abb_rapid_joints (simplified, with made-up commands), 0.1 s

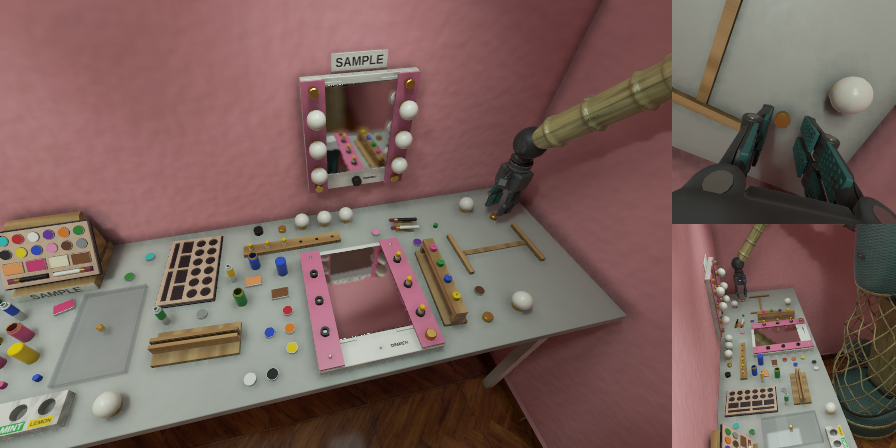R joints 109 56 16 78 124 38 -88, 679 -691 859, 1 0 -100, 100 -7 1, 38. Torso joints 845. Camera 255 126 1541, 62 -32 -72, -46 -89 0
MoveAbsJ [108.5,56.3,16.2,78.0,123.7,38.2,-87.9], v10, fine, tool0;
g_MoveTo 38.1;
Set_torso [844.6];

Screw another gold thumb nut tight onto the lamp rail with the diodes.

MoveAbsJ [105.5,56.0,17.7,76.6,124.2,37.3,-88.4], v150, fine, tool0;
